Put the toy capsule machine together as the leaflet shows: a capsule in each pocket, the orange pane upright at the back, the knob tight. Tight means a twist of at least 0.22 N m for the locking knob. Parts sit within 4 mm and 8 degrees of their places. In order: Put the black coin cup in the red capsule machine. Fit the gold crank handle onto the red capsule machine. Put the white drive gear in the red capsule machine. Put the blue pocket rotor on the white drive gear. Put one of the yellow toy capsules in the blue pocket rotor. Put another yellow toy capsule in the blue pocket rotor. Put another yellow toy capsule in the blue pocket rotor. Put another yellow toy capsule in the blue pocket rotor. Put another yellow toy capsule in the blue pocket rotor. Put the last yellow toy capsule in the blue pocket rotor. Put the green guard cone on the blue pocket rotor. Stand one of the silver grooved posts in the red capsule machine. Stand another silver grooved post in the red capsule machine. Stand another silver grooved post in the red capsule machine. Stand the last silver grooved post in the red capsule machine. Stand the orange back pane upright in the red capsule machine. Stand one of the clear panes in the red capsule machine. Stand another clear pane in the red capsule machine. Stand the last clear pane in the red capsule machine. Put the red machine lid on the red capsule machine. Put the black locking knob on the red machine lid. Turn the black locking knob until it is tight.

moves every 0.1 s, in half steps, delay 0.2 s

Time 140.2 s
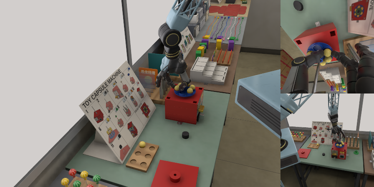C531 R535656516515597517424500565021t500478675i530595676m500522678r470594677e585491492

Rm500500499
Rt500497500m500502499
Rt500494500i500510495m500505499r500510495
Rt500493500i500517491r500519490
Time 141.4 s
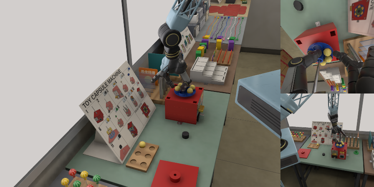C531 R535656516515597517424500565035t500470676i530624657m500528678r470617663e584491491

R486462483499508502500
R473474466498520503500r500505495
R460502452495532504500e477508496
R451524440494538503500e462524502
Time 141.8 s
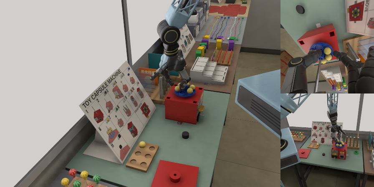C531 R533651513515598516427500568035t500470676i530625657m500528678r470622660e585488490

R450528438494540506500e459524500
R453528437496540507500e456522493
R452530439496540507500
R450532438496538507500
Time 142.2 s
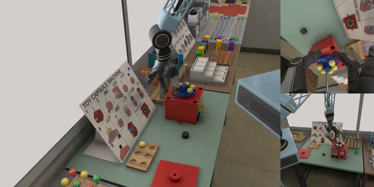C531 R524655501515598509448500585035t500470676i530625657m500528678r470624657e578491489

R450534438496538507500
R453534437498538508500
R453534437498540508500e449520480
R452532434500540509500e447518475
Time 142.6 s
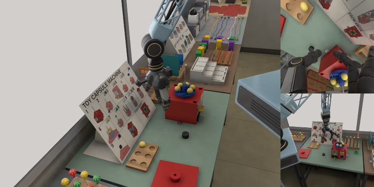C531 R514662488512599503474500597035t500470676i530625657m500528678r470624657e568495486

R453534437501540507500
R451534436500538509500
R449534435500538509500
R451534436501538507500
